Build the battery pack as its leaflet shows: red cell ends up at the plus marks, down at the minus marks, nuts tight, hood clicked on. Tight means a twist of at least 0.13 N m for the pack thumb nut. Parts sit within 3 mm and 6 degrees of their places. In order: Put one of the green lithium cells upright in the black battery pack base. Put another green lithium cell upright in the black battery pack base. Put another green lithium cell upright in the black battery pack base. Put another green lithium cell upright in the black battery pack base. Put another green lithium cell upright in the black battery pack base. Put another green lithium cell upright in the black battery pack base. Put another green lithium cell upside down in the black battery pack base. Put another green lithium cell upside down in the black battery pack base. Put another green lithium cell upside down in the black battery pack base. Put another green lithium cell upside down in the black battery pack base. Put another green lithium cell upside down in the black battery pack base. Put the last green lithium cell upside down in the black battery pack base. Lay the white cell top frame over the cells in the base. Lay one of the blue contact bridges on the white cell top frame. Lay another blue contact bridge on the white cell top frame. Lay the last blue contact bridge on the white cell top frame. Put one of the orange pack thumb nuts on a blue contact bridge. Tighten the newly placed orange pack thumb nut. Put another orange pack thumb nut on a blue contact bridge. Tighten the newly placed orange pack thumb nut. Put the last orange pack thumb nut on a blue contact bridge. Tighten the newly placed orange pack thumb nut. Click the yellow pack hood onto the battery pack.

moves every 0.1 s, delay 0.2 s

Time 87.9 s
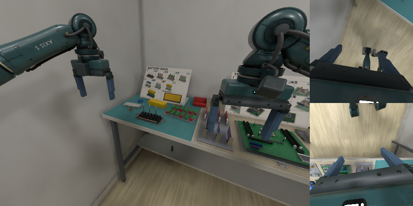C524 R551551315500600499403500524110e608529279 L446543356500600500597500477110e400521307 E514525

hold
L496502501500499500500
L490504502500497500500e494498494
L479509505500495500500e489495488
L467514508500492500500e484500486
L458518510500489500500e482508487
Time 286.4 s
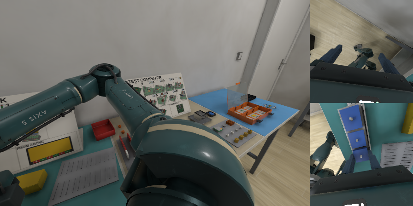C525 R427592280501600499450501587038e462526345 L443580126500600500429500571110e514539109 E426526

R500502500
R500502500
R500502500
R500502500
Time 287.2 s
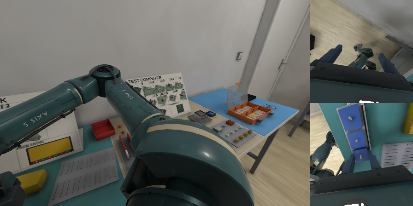C525 R427593280501600499450501587038e461527345 L443580126500600500429500571110e514539109 E426526

R500503500
hold
R500504500500500500500
R500503500
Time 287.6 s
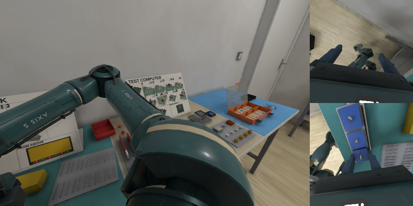C525 R427593280501600500450500587038e461527345 L443580126500600500429500571110e514539109 E426526

R500502500500500500500
R500502500501500499500
hold
R500500500500500500500
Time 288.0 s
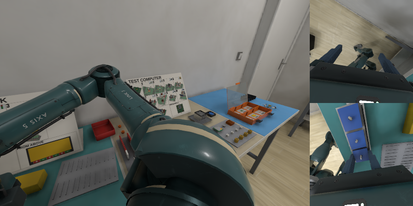C525 R427593280501600501450500587038e461526345 L443580126500600500429500571110e514539109 E426526

hold
hold
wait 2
R500500500500500500515
hold
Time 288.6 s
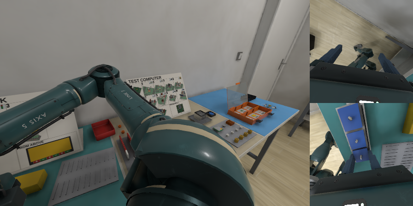C525 R427593280501600501450500587038e461526345 L443580126500600500429500571110e514539109 E426526

hold
hold
hold
R500491500
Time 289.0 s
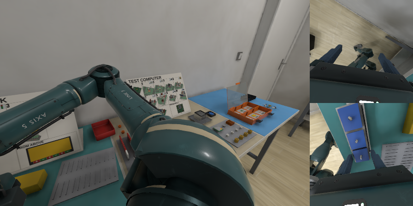C525 R427593280501600501450500587053e461526345 L443580126500600500429500571110e514539109 E426526

R500481500500500500478
R494478498500498500500
R487481496500496500500
R473486492500491500500
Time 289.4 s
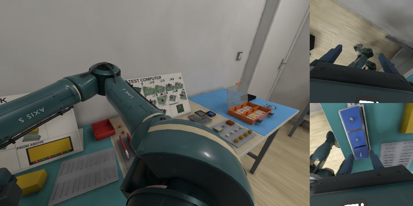C525 R426587279501600501449500586038e461524344 L443580126500600500429500571110e514539109 E426526

R457489488500486500500
R446491484500483500500
R442492483500481500500
R440492482500480501500
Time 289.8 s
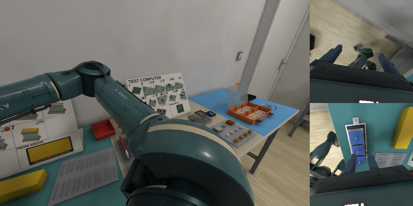C525 R412582275501600500437500577031e456523339 L443580126500600500429500571110e514539109 E426526

R440494482500480501500
R447504482500480501500
R454516482500480501500
R467531482500480501500
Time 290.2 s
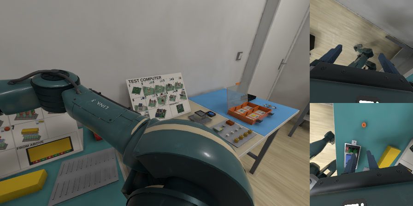C525 R385580267501600500415501553031e440527316 L443580126500600500429500571110e514539109 E426526

R478542483500482502500
R487539487500486502500
R493526492500491501500
R497512497
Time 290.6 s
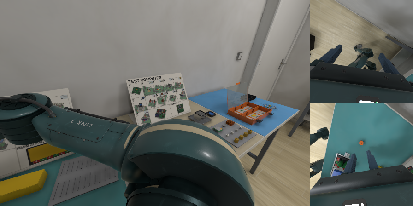C525 R374595260500600500404500529031e435537304 L443580126500600500429500571110e514539109 E426526

hold
R500501500
hold
hold
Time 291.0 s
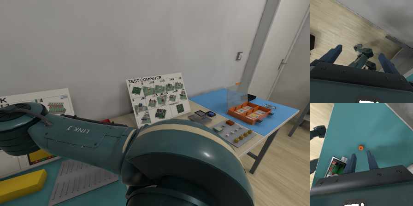C525 R373598259500600500403500526031e434539303 L443580126500600500429500571110e514539109 E426526

R500505500
R500512500
R500520499
R500523499500500499500
R500523500
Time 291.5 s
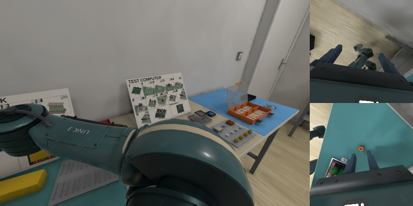C525 R374601259500600500403500526031e434541303 L443580126500600500429500571110e514539109 E426526

R500519500
R501513499
R500508499
R500504500
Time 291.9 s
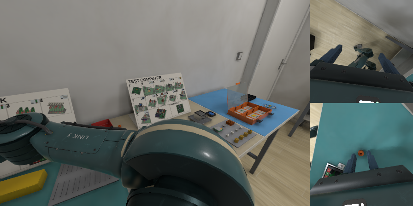C525 R374610258501600500404501526031e433546302 L443580126500600500429500571110e514539109 E426526

hold
hold
R500500500500500500477
hold
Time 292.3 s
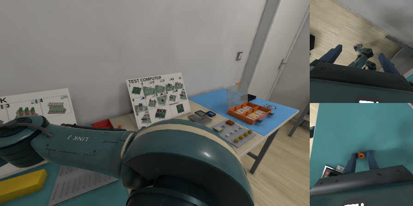C525 R374612258501600500403501526031e433546302 L443580126500600500429500571110e514539109 E426526

hold
hold
hold
hold
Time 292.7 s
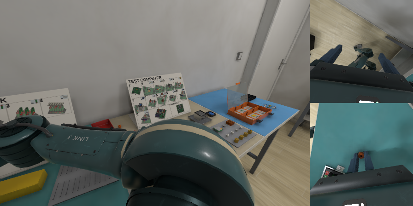C525 R374612258501600500403501526017e433546302 L443580126500600500429500571110e514539109 E426526

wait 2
R500488500
R500476500
R501466501500498501500e503479505
R502464501500495501500e504476505
R506470503500488500500e504482508
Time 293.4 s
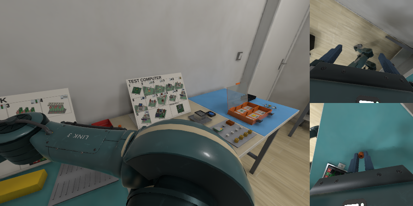C525 R374605258501600500403500526016e434541303 L443580126500600500429500571110e514539109 E426526

R511479503500481500500
R514481505500475500500
R516479506500472499500
R517477506500471499500
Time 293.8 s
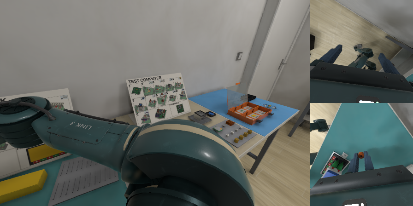C525 R377593260499600500400499504016e436535308 L443580126500600500429500571110e514539109 E426526

R517478506500471500500
R517478506500470500500
R518480506501470500500
R519487506501470500500
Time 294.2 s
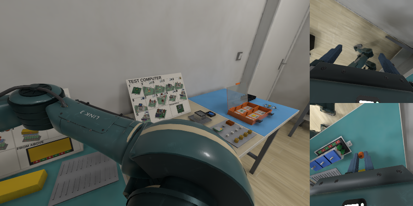C525 R384584262499600499408499462016e439530315 L443580126500600500429500571110e514539109 E426526

R521495508500470499500
R523503508500470499500
R525508508500470499500
R524510508500472500500
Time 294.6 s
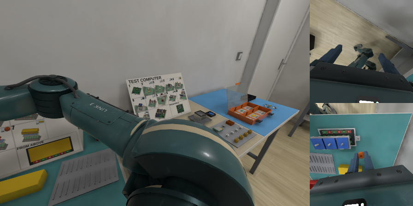C525 R393579265500600500434499425016e443530323 L443580126500600500429500571110e514539109 E426526

R522510508500474500500
R516507506501481500500
R509504503501489499500
R504502501500495499500
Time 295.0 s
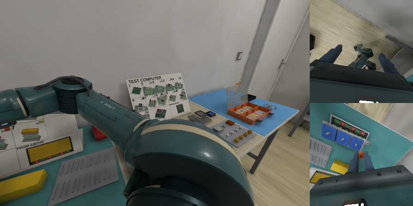C525 R403583269499600500469499405016e446532331 L443580126500600500429500571110e514539109 E426526

hold
hold
hold
hold
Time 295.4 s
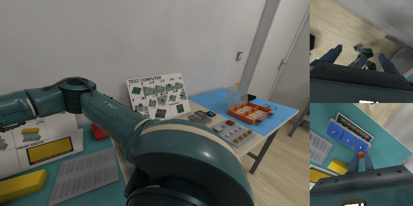C525 R404584269500600500475500403016e447533331 L443580126500600500429500571110e514539109 E426526

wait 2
R502501499
R504502499500501500500
R505503499e502498502
R505503499e501497500
R505502498
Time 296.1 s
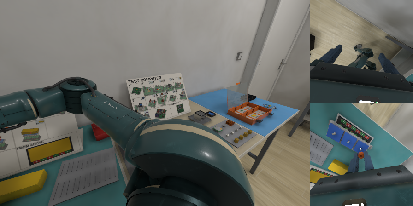C525 R406585269500600500475500403016e447533331 L443580126500600500429500571110e514539109 E426526

R505502499500500499500
R502503500
R500503500
R499503500
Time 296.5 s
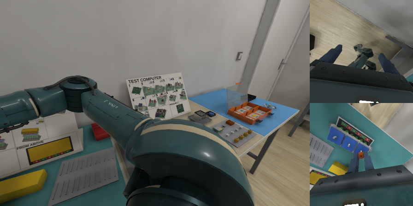C525 R407586268501600500474500403016e447532332 L443580126500600500429500571110e514539109 E426526

R499503500
R499502500
R499502500
R499502500
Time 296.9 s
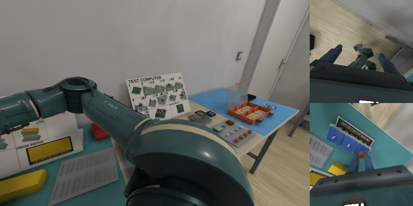C525 R407587268501600500474500403016e447533332 L443580126500600500429500571110e514539109 E426526

R500503500
R500504500
R500504500
R500504500
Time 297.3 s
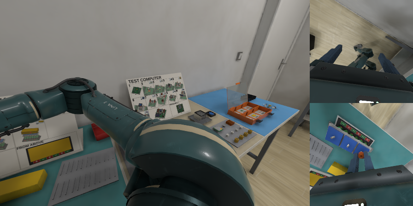C525 R407588268501600500475500403016e447533332 L443580126500600500429500571110e514539109 E426526

R500505500
R500505500
R500504500
R500500500
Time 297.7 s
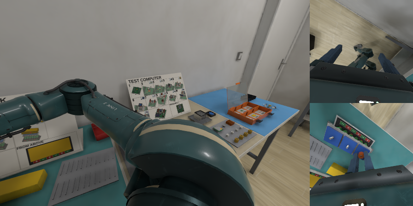C525 R407590268501600500474500403016e447534332 L443580126500600500429500571110e514539109 E426526

hold
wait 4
R500500500500512500500
R500501501500526500500
R500501501500541500500
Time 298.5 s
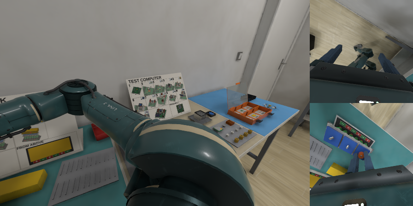C525 R407590268501600500473500404016e447534332 L443580126500600500429500571110e514539109 E426526

R500501501500552500500
R500501501500557500500
R500501501500557500500e502492500
R500501501500557500500
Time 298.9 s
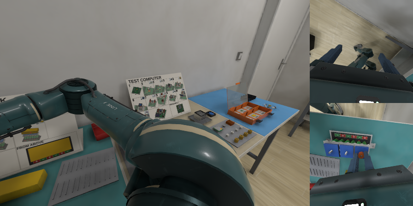C525 R407590269501600500427501432016e447533332 L443580126500600500429500571110e514539109 E426526

R500501501500558500500
R500501501500558500500
R500501501500558500500e502491499
R500501500500558500500
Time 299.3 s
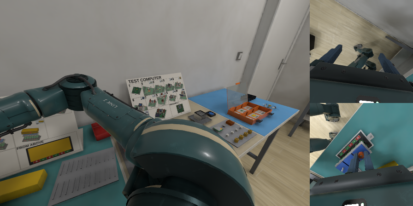C525 R407590269501600500400501510016e448531332 L443580126500600500429500571110e514539109 E426526

R500501500500558500500
R500501501500558500500
R500501501500557500500
R500501501500558499500e501489496
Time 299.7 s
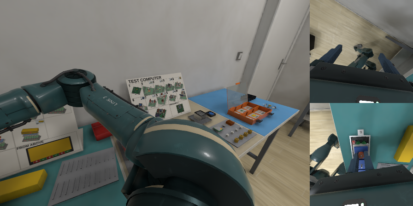C525 R407590269501600500443501582016e448527331 L443580126500600500429500571110e514539109 E426526

R500501500500558499500
R500501500501558500500
R500501500501558500500
R500501501500558500500
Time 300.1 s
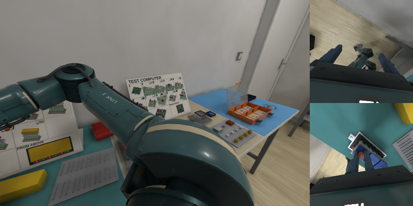C525 R407590268501600499534500594016e449522330 L443580126500600500429500571110e514539109 E426526

R500501501500558499500e502488494
R500501501500557499500
R500501501500554500500
R500501501500538500500
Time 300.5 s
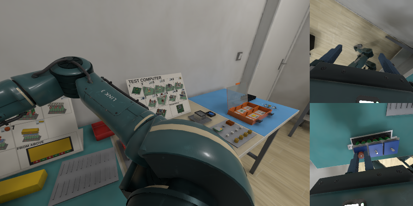C525 R407590268501600499594500535016e450517328 L443580126500600500429500571110e514539109 E426526

R500501501500520499500
R500501501500511499500
R500501501500509500500
R500501501501509500500
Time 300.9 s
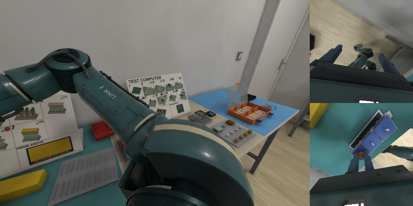C525 R407590268501600499599499489016e450515327 L443580126500600500429500571110e514539109 E426526

R500501501500509499500
hold
hold
R501501501501500500500
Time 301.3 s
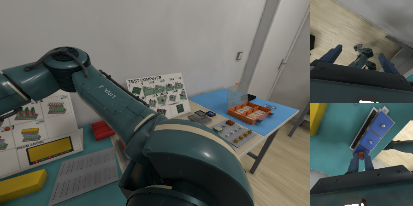C525 R407590268501600499597499474016e450515326 L443580126500600500429500571110e514539109 E426526

hold
hold
R500500500500500500500
hold
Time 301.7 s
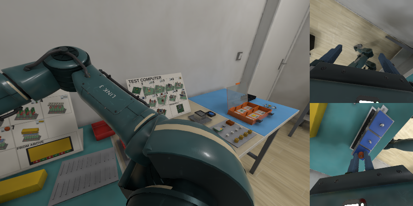C525 R407590268500600500596500473016e451514326 L443580126500600500429500571110e514539109 E426526

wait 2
R500500501500487500515
R501501501500473500506
R501501501500459500500
R500500501500447500500
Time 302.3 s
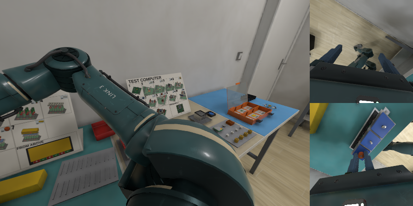C525 R407590268500600500599500486021e450515326 L443580126500600500429500571110e514539109 E426526

R500499501500442500500
R500500500500441500500
R500500500500441500500
R500500500500441500500e499508503
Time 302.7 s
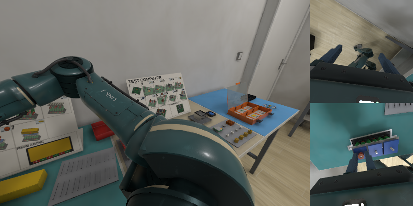C525 R407590268501600499580500559022e450520329 L443580126500600500429500571110e514539109 E426526

R500500501500441501500
R500500500500440501500
R500500500500440500500
R499500500500441500500
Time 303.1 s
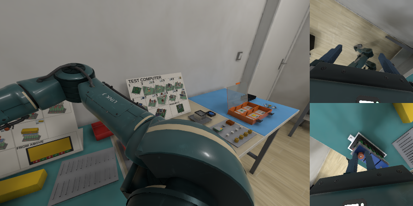C525 R407590269500600500495500600022e449525331 L443580126500600500429500571110e514539109 E426526

R499500500500441500500e499506502
R499500500500441500500
R500500500500441500500
R500501500500441500500
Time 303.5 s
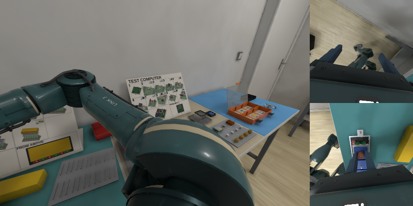C525 R407590269501600500426500568022e448528331 L443580126500600500429500571110e514539109 E426526

R500500500500440500500
R500500500500441500500e500505502
R500500500500441500500
R500500500500441500500
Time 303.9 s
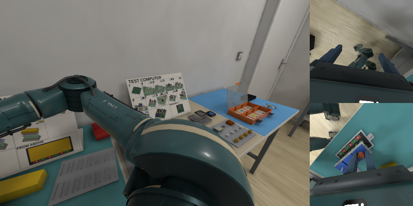C525 R407590269501600500401501486022e447532332 L443580126500600500429500571110e514539109 E426526

R500500500500441500500
R500500500500442500500
R500500499500440500500e499504500
R500500500500440500500
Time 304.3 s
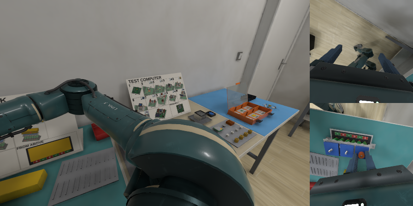C525 R407590269501600500447500415022e447534332 L443580126500600500429500571110e514539109 E426526

R500500500500440500500
R500501500500443500500
R500500500500453500500
R500500500500468500490
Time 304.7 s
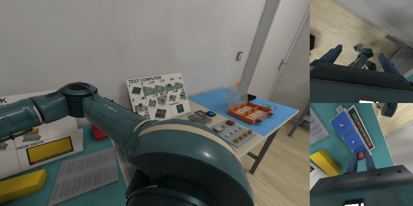C525 R407590269501600500541499409022e446537332 L443580126500600500429500571110e514539109 E426526

R500500500500494500500
R500500500500519500500e501495500
R499500501500541500500
R499500501500554500500
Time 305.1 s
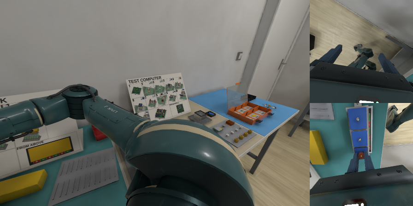C525 R407590268501600500554499416017e446537332 L443580126500600500429500571110e514539109 E426526

R499500501500560500494
R500500501500562500500
R500500501500561500500e501492499
R499500501500561500500
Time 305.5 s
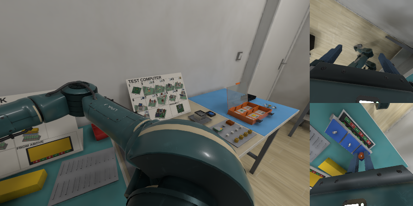C525 R407590268501600500485500401017e447536332 L443580126500600500429500571110e514539109 E426526

R499500501500561500500
R500500501500561500500
R500500501500561500500e501490498
R500500501500561500500
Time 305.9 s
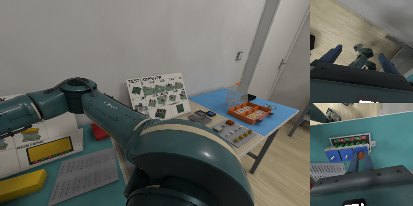C525 R407590268501600499413500450017e447533332 L443580126500600500429500571110e514539109 E426526

R500500501500561500500
R500500501500561500500
R500500501500561500500
R500500501500561499500e501490497
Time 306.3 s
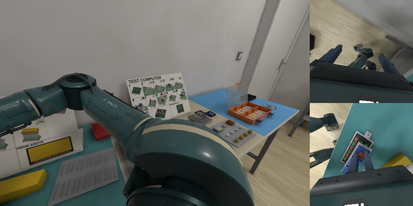C525 R407590268500600499407501536017e448530332 L443580126500600500429500571110e514539109 E426526

R500500501500561499500
R500500501500561500500
R500500501501560500500
R500500501501560499500
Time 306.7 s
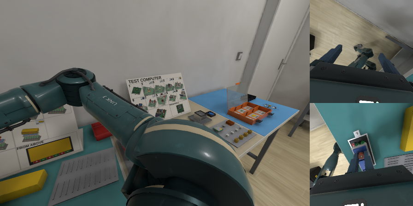C525 R407590269501600499470501595017e448527331 L443580126500600500429500571110e514539109 E426526

R500500501500560499500e502488496
R500500501500560500500
R500500500501560500500
R500500500501560500500
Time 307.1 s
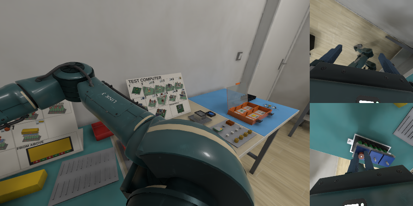C525 R407590269501600499565500576017e449521329 L443580126500600500429500571110e514539109 E426526

R500500501500561500500
R500500501500558500500
R500500501500547500500
R500500501500534500500e502490494
